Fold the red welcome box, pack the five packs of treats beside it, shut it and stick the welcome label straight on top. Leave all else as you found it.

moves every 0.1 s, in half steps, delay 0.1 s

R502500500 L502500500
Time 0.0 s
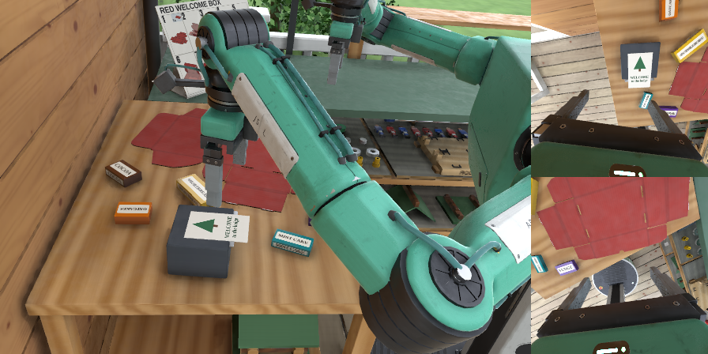C534 R549592506501600500525500597110e587576580 L492595389500600500525500597110e545579324

R502496500 L502496500
R502482500e500482500 L502482500e498482500
R502466500e500464500 L502464500e500464500
R504450500e500452500 L504450500e498452502
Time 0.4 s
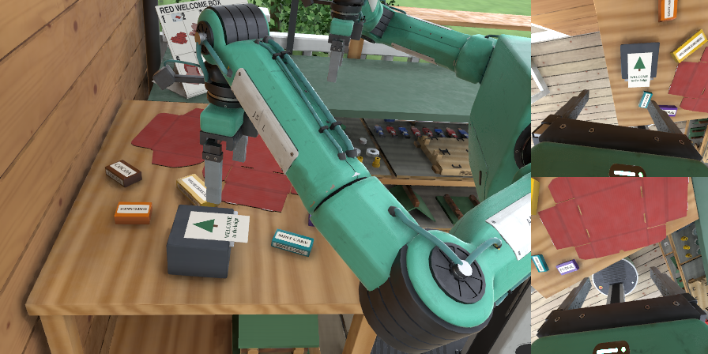C534 R548587506501600500525500597110e586572580 L492591389501600500525500597110e545575324

R504448500e498454498 L504448500e498454504
R502458500e498462498 L502458500e498462504
R500470500e500470500 L502470500e498468500
R502472500e500470502 L502470500e500468500
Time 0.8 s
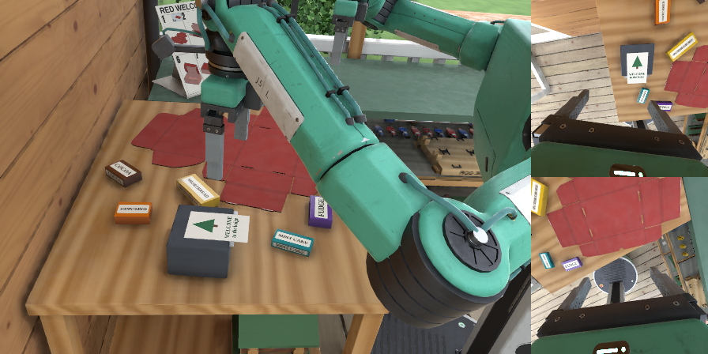C534 R548578506501600500525500597110e586564580 L492582389501600500525500597110e545567324

R504468500e502464502 L502468500e500462498
R504476502e502470502 L502476500e502468498
R502492502
hold
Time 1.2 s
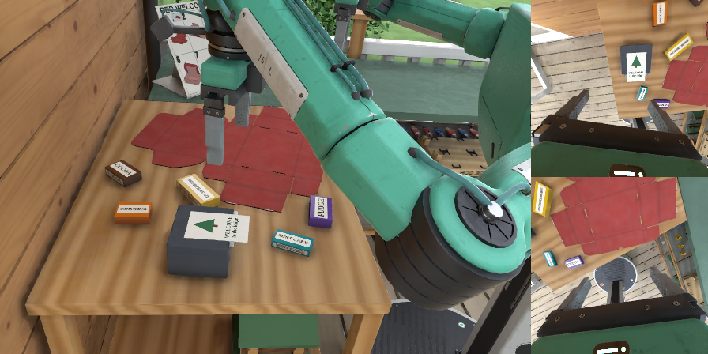C534 R549574506501600500525500597110e587558580 L492578389501600500525500597110e545561323

hold
hold
hold
B501498501
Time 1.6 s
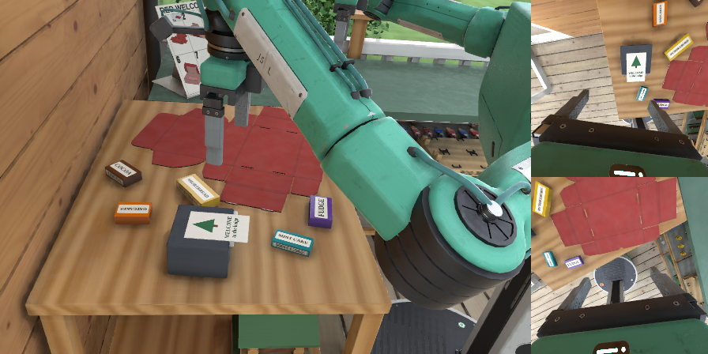C534 R549574506501600500525500597110e587558580 L492578389501600500525500597110e545561323

B504490506
B509478514
L502500506 B514466521
B518456527
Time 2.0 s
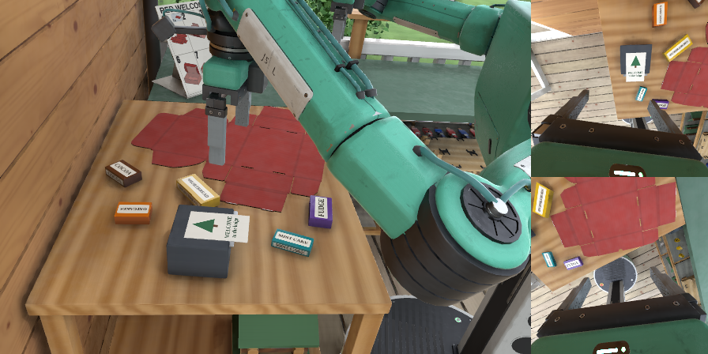C534 R545574510501600500522499598110e581558586 L493578391501600500522500598110e548561328

B521448532
B524442536
B525439537
B525440537
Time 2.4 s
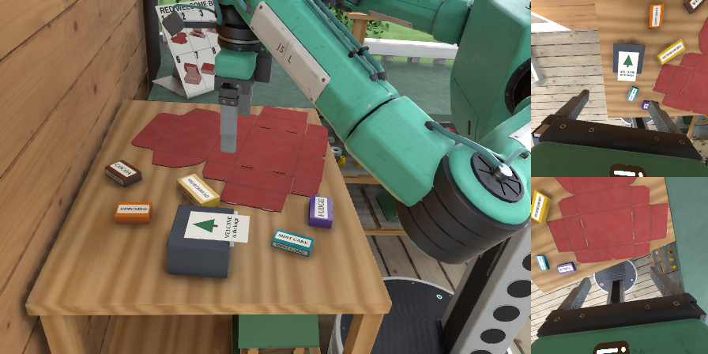C534 R535574524501600500512500599110e563558603 L495578401501600500512500599110e556561343

B524443536
B522447533
B519455527
B514465521
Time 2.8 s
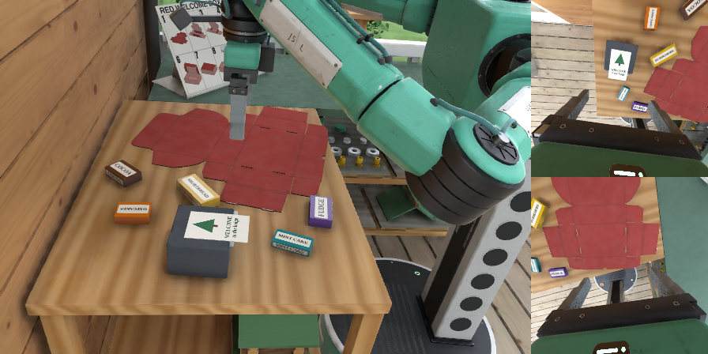C534 R524574537501600500503500600110e544558617 L495578410501600500502500600110e562561357

B509477514
B504489507
hold
hold
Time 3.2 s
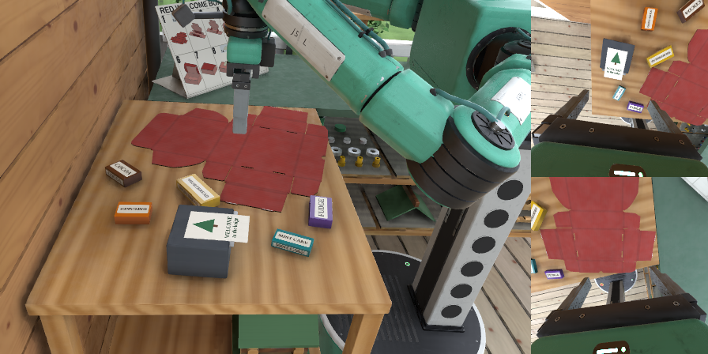C534 R521574539501600500500500600110e539558620 L496578412500600500500500600110e563561361

hold
hold
Re500500500 L524524517500524500497e518490488
L547550531500546500494e535480475
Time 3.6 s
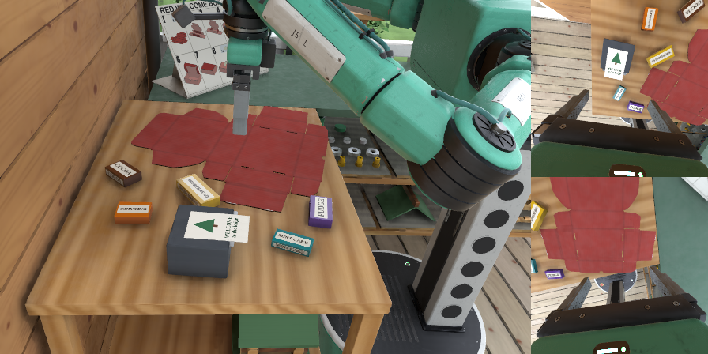C534 R520574539501600500500500600110e539558620 L497579413501600500506500600107e565561360

L561562538500558500500e539480473
L561562540500558500497e533494477
L559564541500558500500e522512485
L557564539500558500497e518522488
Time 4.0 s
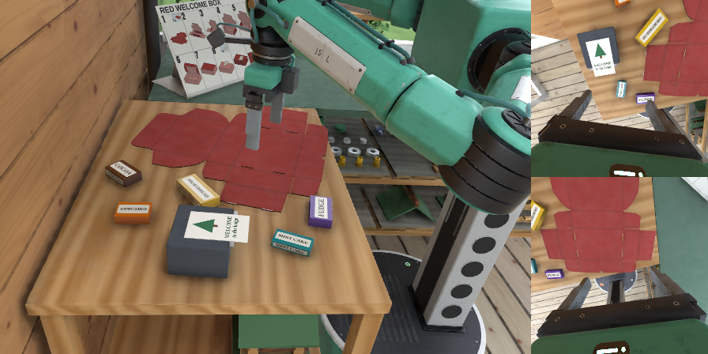C534 R521574539501600500500500600110e539558620 L509592421500600499546500589101e571559356

L557562539500558500500e512520492
L559562539500558500497
L559562539500558500500
L559564539502558500497
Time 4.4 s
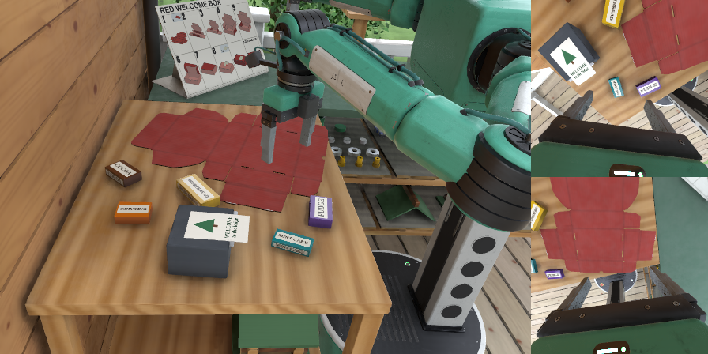C534 R521574539501600500500500600110e539558620 L521605429500600499578501563095e574564354

L557562541502558500500
L557562541500558500497
L557562541500558500500
L557564539500558500497
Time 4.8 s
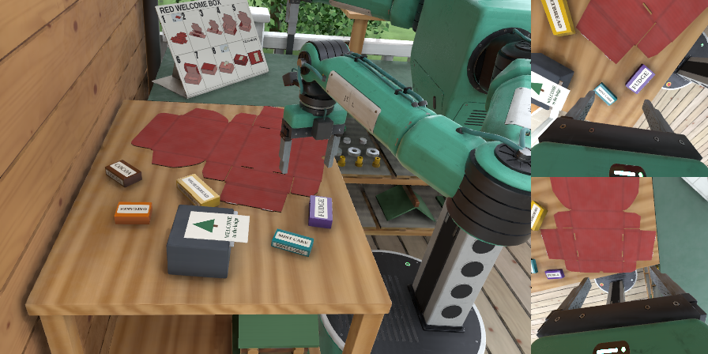C534 R521574539501600500500500600110e539558620 L532618437500600500597500525089e574569354

L557562539500558500500e488518510
L555558537500554500500
L535536523500534500500
L514514510
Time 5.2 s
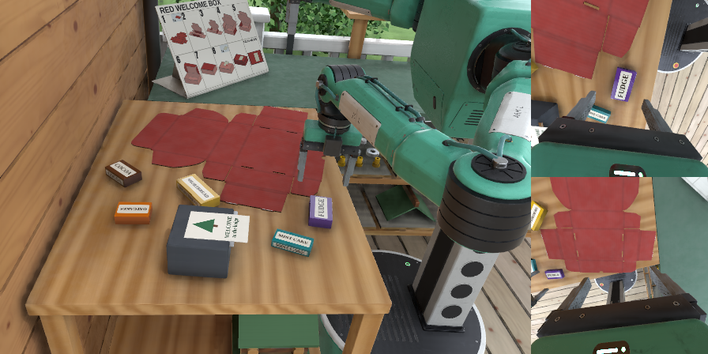C534 R521574539501600500500500600110e539558620 L542629444500600500599500489086e572573356

L504502502
hold
hold
hold
L502540496500500500492
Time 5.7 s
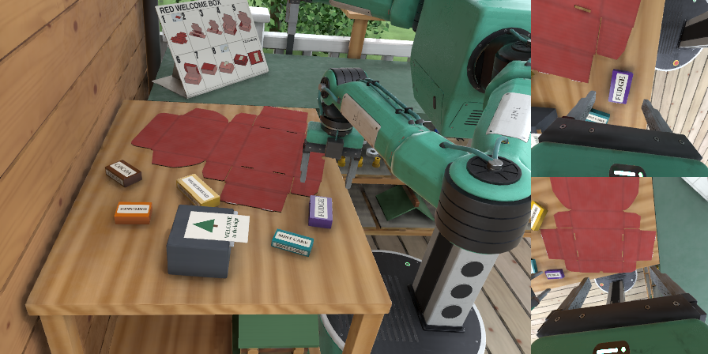C534 R521574539501600500500500600110e539558620 L542629444500600500599500489086e572573356

L504576494500500500490
L506584494
L504568498
L504556500
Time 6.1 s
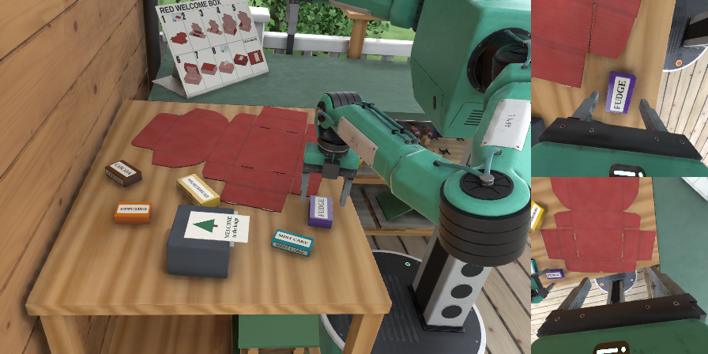C534 R521574539501600500500500600110e539558620 L543644443500600500599500489076e574579356

L504548500
L502530500
hold
hold
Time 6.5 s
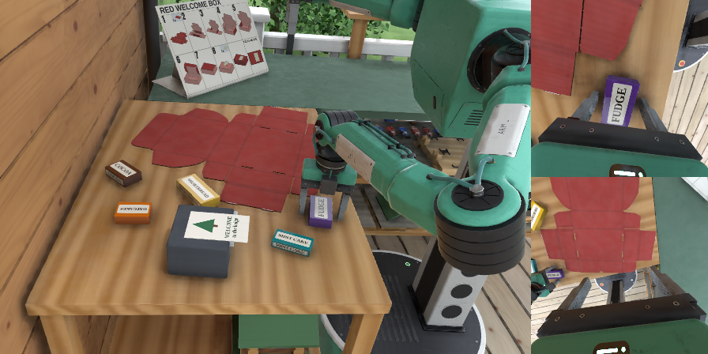C534 R521574539501600500500500600110e539558620 L543650443500600500599500489076e574582357

L502500500500500500460
L502500500500500500460
L502500500500500500460
L502500502500500500460
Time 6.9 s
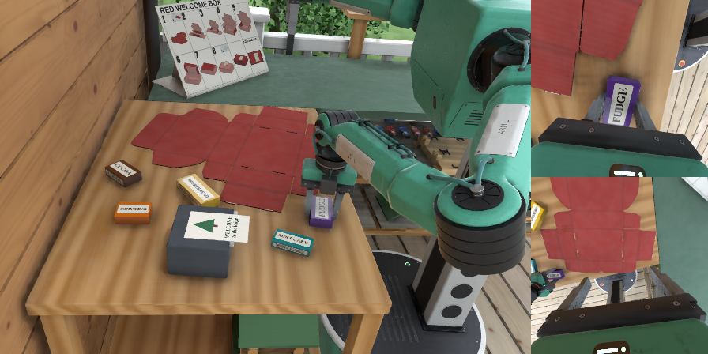C534 R521574539501600500500500600110e539558620 L543650443500600500599500489049e574582357

L502500502500500500490
L500500500500500500490
L500496500500500500490
L502466500
L504438502
L502450500
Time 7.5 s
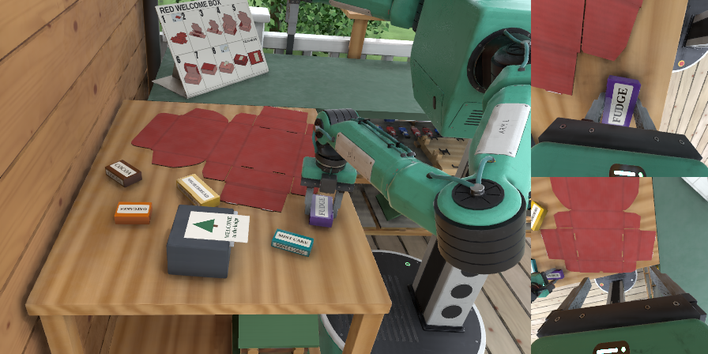C534 R520574539501600500500500600110e539558620 L543646443500600500599500489049e574580356

hold
L502500500
hold
R506502498496502498494 L502500496500496500500
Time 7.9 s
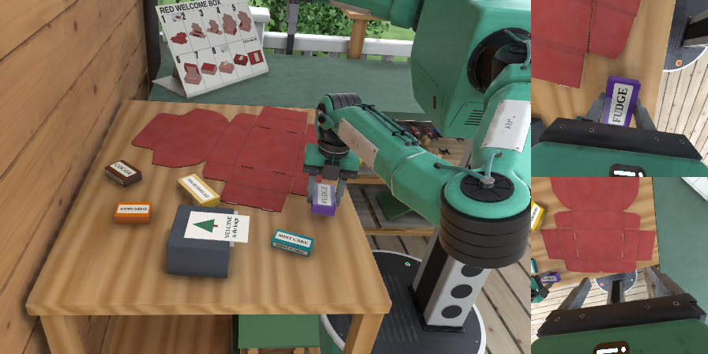C534 R521574539501600500500500600110e539558620 L543641443500600500599500489049e574579356

R523506479482518486500e515488522 L505500474500474502500
R541512461465534475494e527480535 L509500450500450502500
R551504449459546465500e529496541 L514500436500438500500
R549496447457550459494 L514500434500438500500
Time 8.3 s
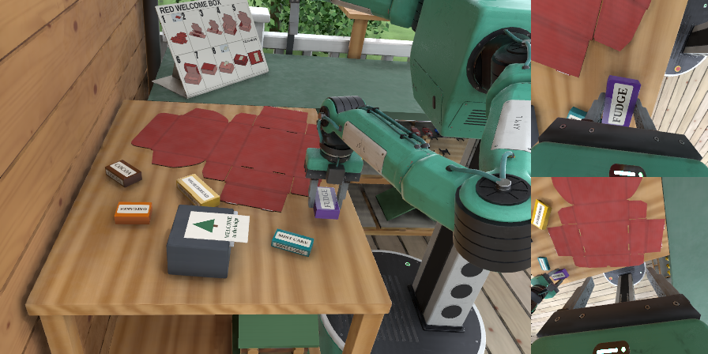C534 R526575534512598484517514598098e543556626 L544641436500600500599500513049e583576351

R541484445457552453500 L512500434500438500500
R537474447459552449495 L512500436500436500500
R533464449463554445500 L514500436500436500500
R525456451465556441494 L514500436500438500500
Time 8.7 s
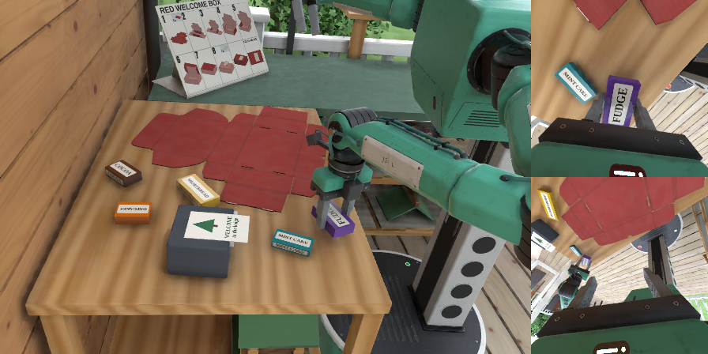C534 R534571523529581450558527577087e546564630 L547641423500600500583500555049e599572345

R513448458466556437500e525528527 L512500434500438500500
R503442462466554433494e527520527 L510504436500438500500
R491438468468554429500e525524523 L511520444498446500500
R481436472468552427494e527522525 L509538454498456500500
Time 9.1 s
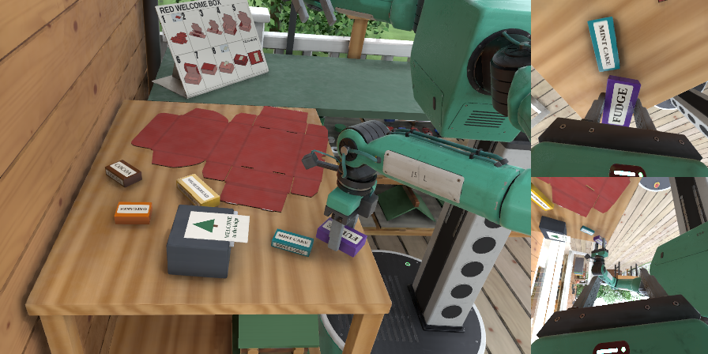C534 R535560514534551421590505542075e551569635 L549642409500600500551500586049e611567342

R468438481470550423500 L507546474500474500500
R458436487470550421495 L504540490500490500516
R446444497470548419500 L502524500
R438450504470546417494
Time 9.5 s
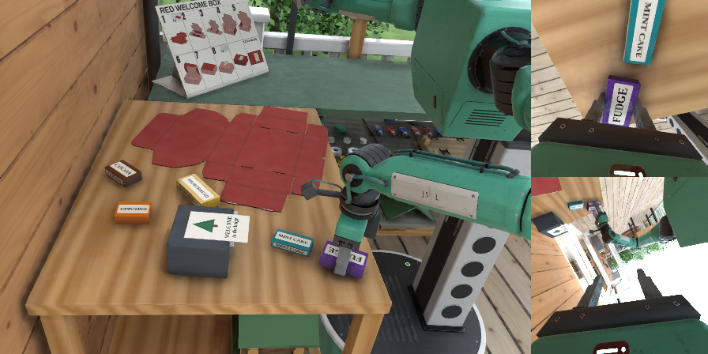C534 R528546510520517404590458511064e556571640 L550650404500600500537500593063e612567342

R428460512470544415500
R424468518470544415494 L502494500
R417480526470542415500 L500454502
R415494530470540415494 L494414510502500502491
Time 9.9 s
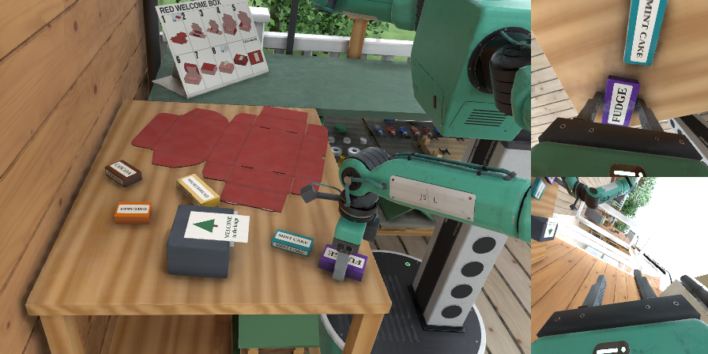C534 R512539512491493401551414501052e561570644 L550649404500600500537500593065e613567342

R415508536468540413500 L469414535502498506500
R415522542468542413494 L444442561502494508491
R415540546468542413500 L424470582502494510500e392526521
R421554550468542415495 L416486588504494512491
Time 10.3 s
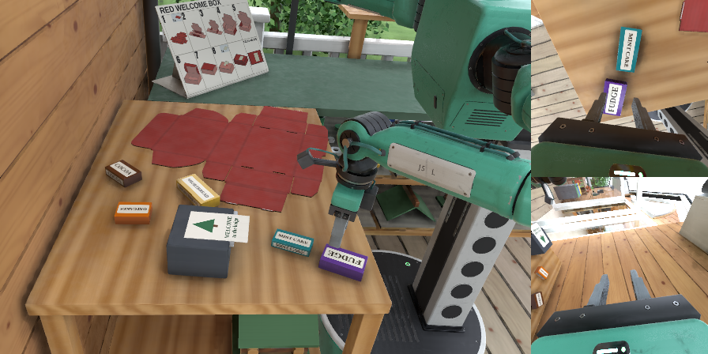C534 R493541520456488411493402517040e565559648 L542634413496600501534500594047e601569344

R433568554468542415500 L416490588504492512500
R441580555468544417494e508458502 L418492590504492512490
R453594557468546417500e504472500 L418492590504492514500
R465606557470546419494e500476496 L416494590504494514491
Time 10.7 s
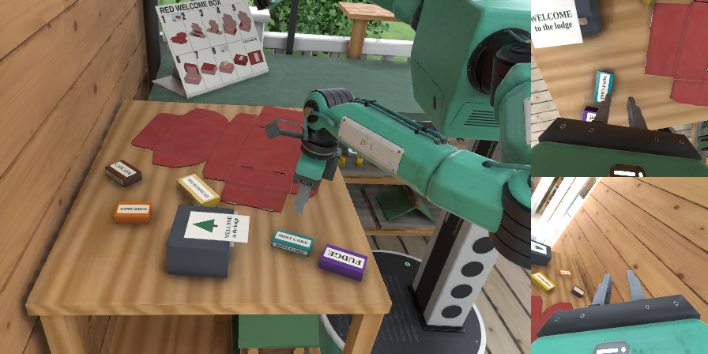C534 R479556532428505431450428548029e567550648 L524632431488599503529501596028e578574353

R481610556472548421500e496478492 L416492588504494514500
R495616556474550423494e496486496 L418492588504492514491
R511620556478552425500e494492496 L416492588504492514500
R527622557480554424494e490496490 L416492588504492514490
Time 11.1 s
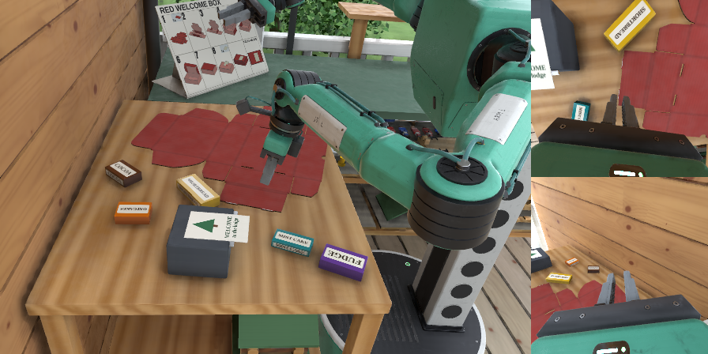C534 R476579544419538455444473578017e567547648 L506630449479598505524501597010e559578367

R543620555486556428500e490496494 L416492588504492514500
R559614555490558430497e488498492 L424492582502494512500
R575608556494558432500e490498492 L451496551502496508500
R587600556500558434494 L482498518
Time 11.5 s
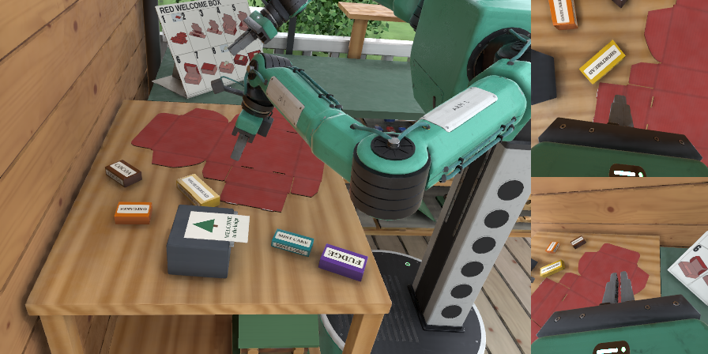C534 R486604556435573480475504597006e565547646 L489629467471596505519500598000e546579381

R599586554506558438500
R601572549511556444500
R567542534509536464500
R526516513
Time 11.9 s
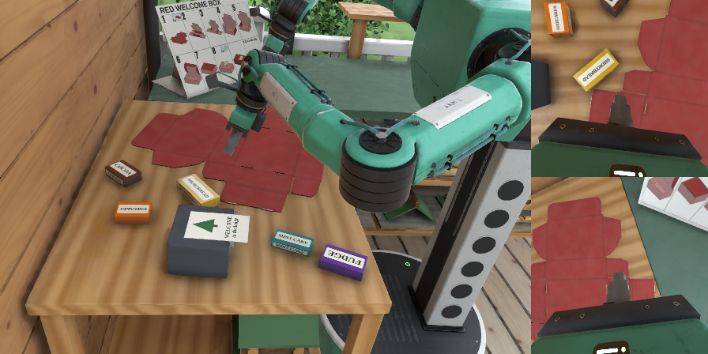C534 R506620567467594504517501599000e563548645 L488628467470595506519500598000e546579381

hold
hold
R500500498500500500500
hold
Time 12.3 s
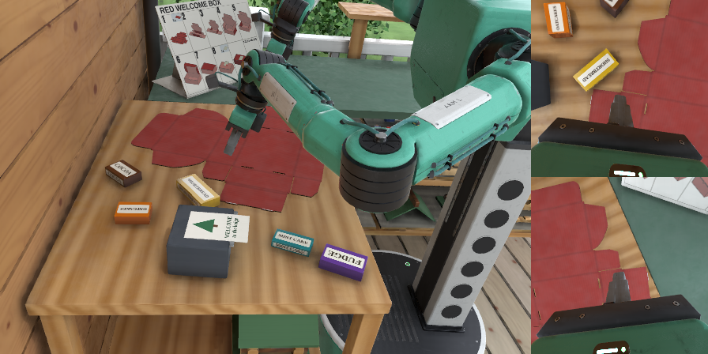C534 R507621568470595506519500598000e563548645 L488628467470595506519500598000e546579381

hold
L504502498
hold
hold
hold
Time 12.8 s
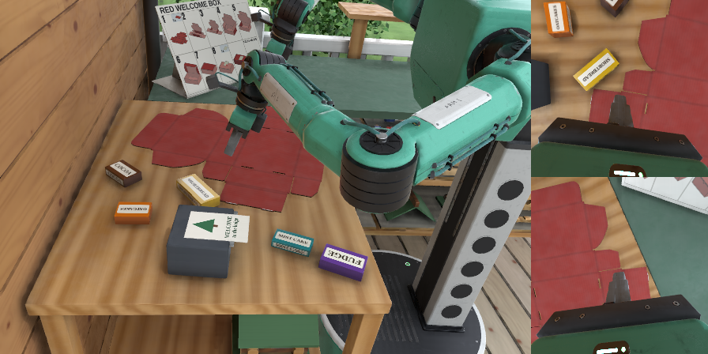C534 R507621567470595506519500598000e563548645 L488629467470595506519500598000e546579381

R500548504e494514498 L494532502
R498596508e486534494 L484564502
R488620516e482548490 L478582499
R480608518e486544494 L478572495500502502500
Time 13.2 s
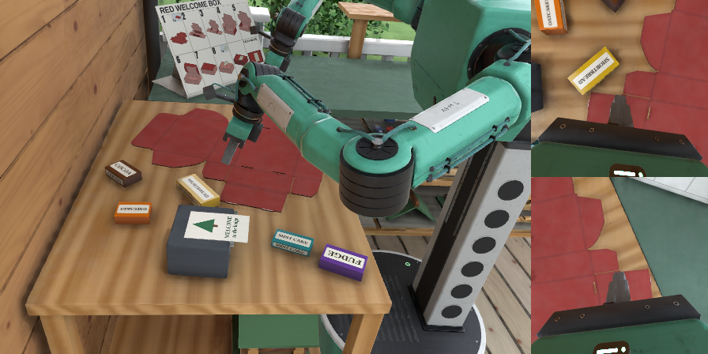C534 R505636569470595506519500598000e561554644 L485639468470595506519500598000e546584382

R486568512 L488546494
hold
L502502500
hold
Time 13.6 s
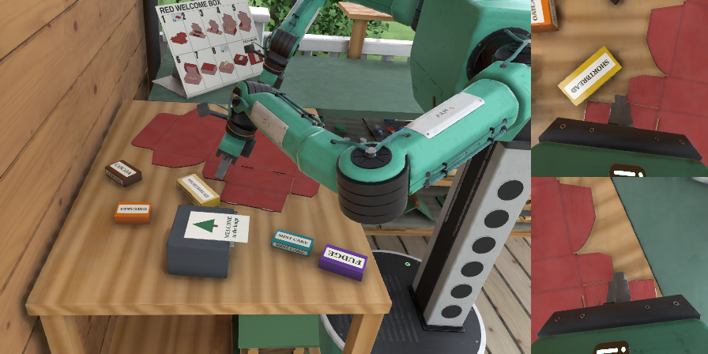C534 R503645571470595506519500598000e560558643 L484645467469595506519500598000e546586383

R502504500 L502504500
R500516500 L502516500
R502530500 L502530498
R502536500 L500536500
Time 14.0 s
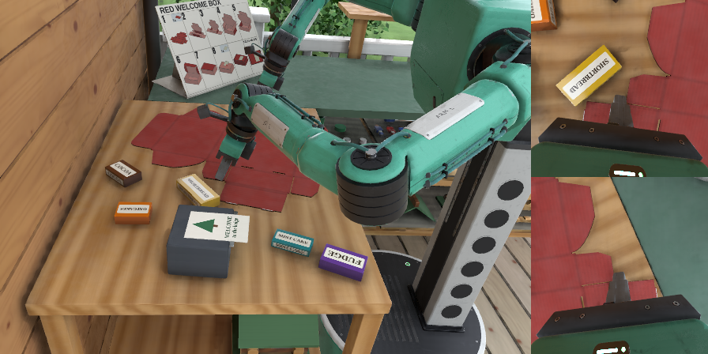C534 R503648571470595506519500598000e559559643 L484648467470595506519500598000e546588383

R502534500 L500532500
R502522500 L502520500
hold
hold
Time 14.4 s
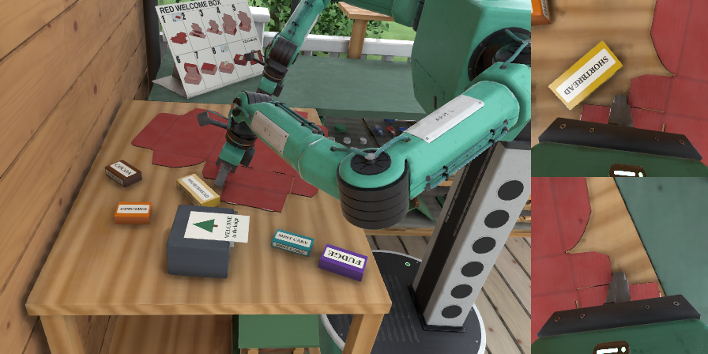C534 R503651571469595506519500598000e558561642 L483650467469595506519500598000e547589383

R508506496 L510510502
R512504494 L518506502
R516502492498498498500 L528504501500498498500
R518502492498496498500 L536504497500496498500
R520502494500494500500 L546504493500492496500
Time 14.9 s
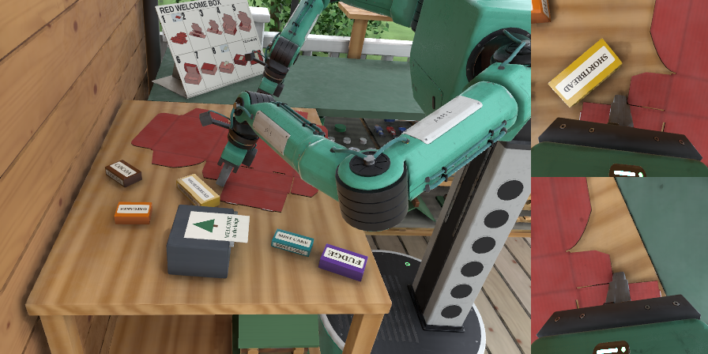C534 R505651570469595506518500598000e559561643 L486650467468595506518500598000e548590382

R520502494500492500500 L552504489500490498500
R520502494500490498500 L556504489500490498500
R522502493500490498500e504494502 L558504489500490498500e516500482
R522502493500490498500e504496504 L558504489500490498500
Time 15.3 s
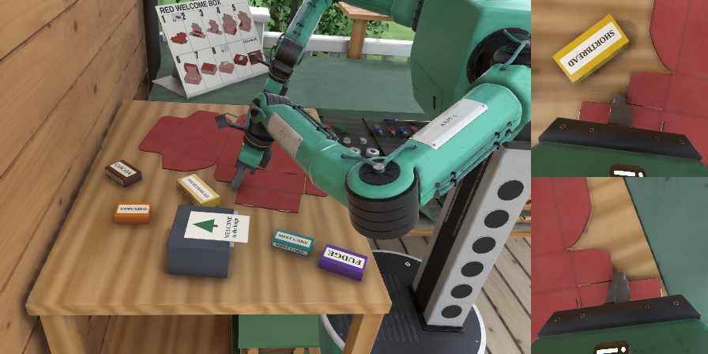C534 R508651569469595504512500599000e560561644 L496650465468595504512500599000e552591378

R520502492500490500500e504498504 L556504489500490498500
R516502494500492500500e502496502 L546504491500492496500
R512502496500494500500e502500502 L534504493500494498500
Re502502502 L518504496
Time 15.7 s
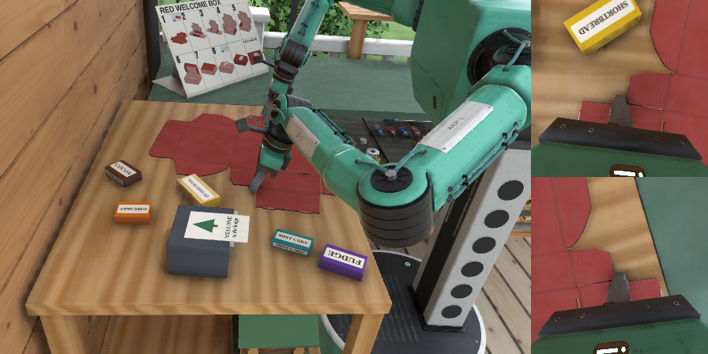C534 R511651568469595502506500600000e561560644 L506650463468595502506500600000e554591375

R504502498
hold
hold
R484466492502488498500 L494470520500500502514
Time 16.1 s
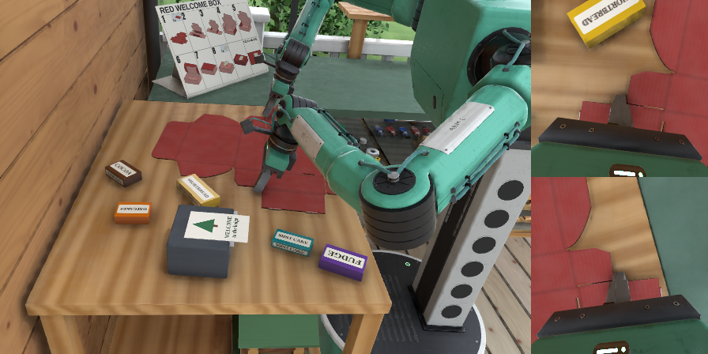C534 R512651568469595502505500600000e561561644 L507650463468595502505500600000e555591375

R462432483504474496500 L487440544500500504530
R429434470508458496500e463450465 L472442577500500510500
R407464460512444494500 L464472599500500514522
R393478455516436494500 L459490613500500516500
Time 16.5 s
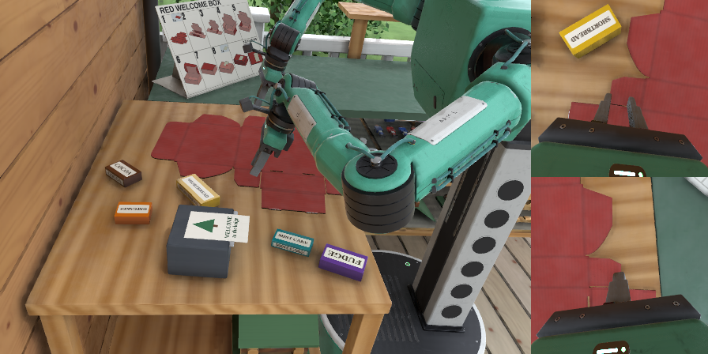C534 R499640562473596499477495597000e554552638 L502641477463593502505500600051e545590386

R391480453514434494500 L459494613500500516522e443508603
R395478455514434494500 L461490613500500516500e449504605
R395478457514434496500 L461490613502500518521e457504607
R395480457514434496500 L461492615502500518500e465506607
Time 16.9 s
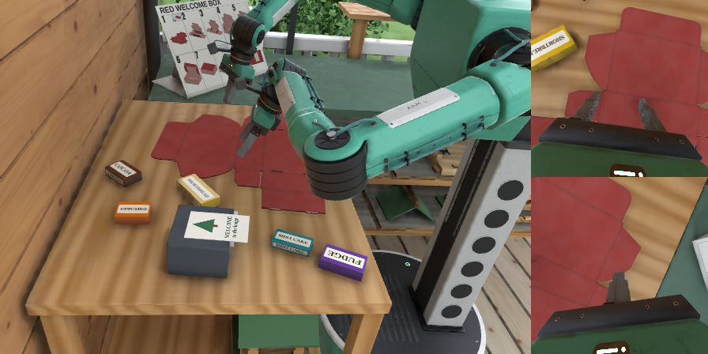C534 R476636553479598496435489575000e541550623 L493639501453588502504500600092e534592408

R395482457514434494500 L461494611502500516518e471502607
R395482457516434494500 L463508605500500516500e480508601
R393484457516434496500 L468522589500500514500e490514588
R395494459514438496500 L483520554e497510552
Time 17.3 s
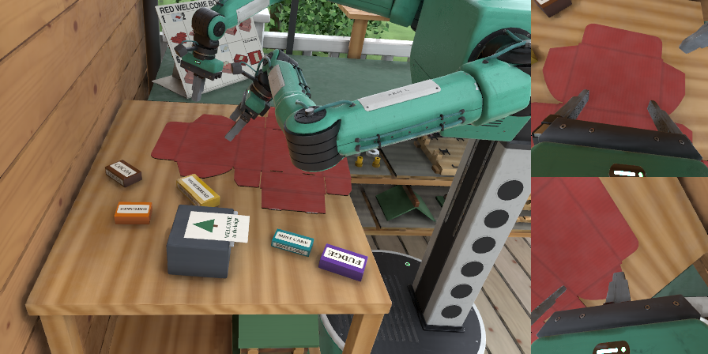C534 R453632544486599498407488536000e530553602 L485641522444583502504501600110e529593429

R399508462512442496500 L494508518502502504500
R419546474510458498500
R442580487506478500500
R468568499504492502500
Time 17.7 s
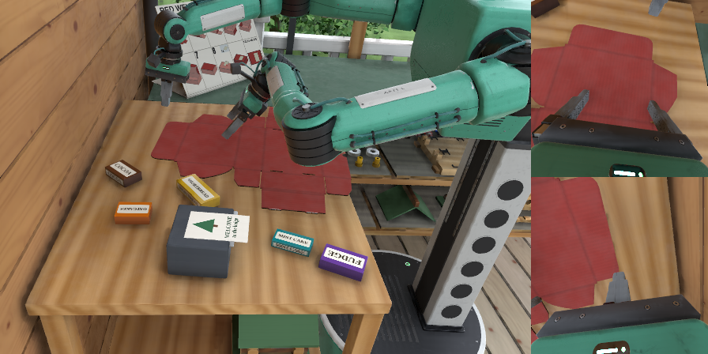C534 R436639538490600499401490506000e524566576 L484641525443582503505500600110e529593431

R488530504
R500504504
hold
hold
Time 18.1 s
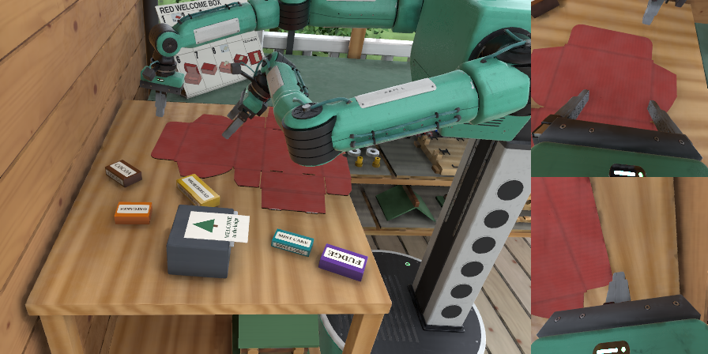C534 R434643538489599500401489504000e524569573 L484641525443582503505500600110e529593431

R502502500
hold
R504502498 L500500500
hold
hold
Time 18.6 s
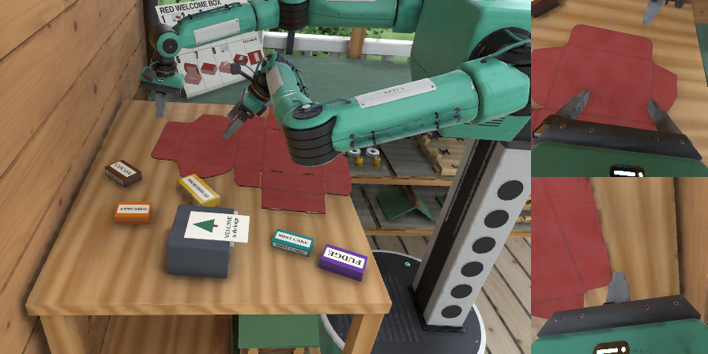C534 R434643538489599500401489505000e524569573 L484641525443582503505500600110e529593431

hold
R500522498 L500522500
R498544496 L500542498
R498550496 L500548498
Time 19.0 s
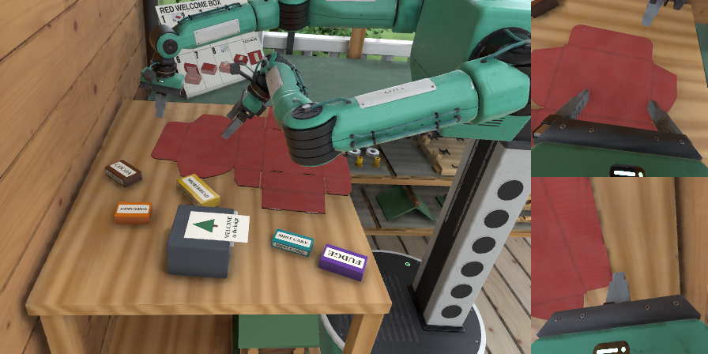C534 R434646538489599500401489504000e524572571 L484644525443582503505500600110e530596432

R500536500 L500536498
R502518500 L502520500
hold
hold
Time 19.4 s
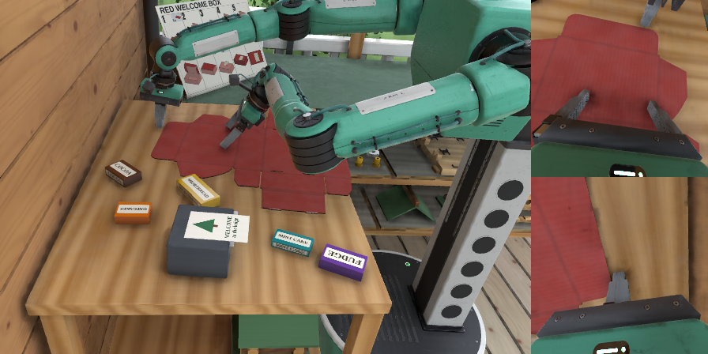C534 R433651537489599500401489505000e524575568 L483649525442581503505500600110e531598432

R502508502 L504520500
R504504504 L504524500
R512502504 L504526500
R522502503
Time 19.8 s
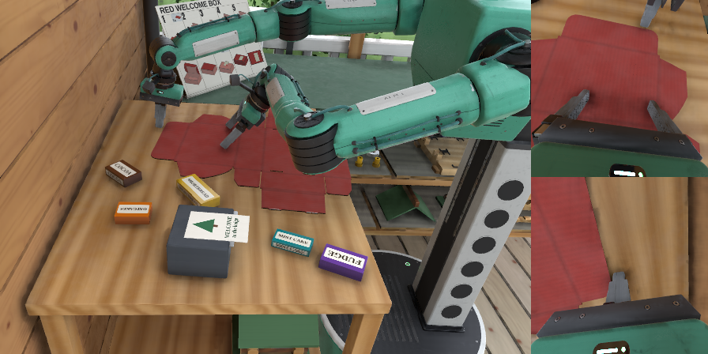C534 R434651537489599501401489504000e524574570 L483649525441581503505500600110e531598432

R518502502e501486528
Le500502504
L502526498
L502526498498498496500
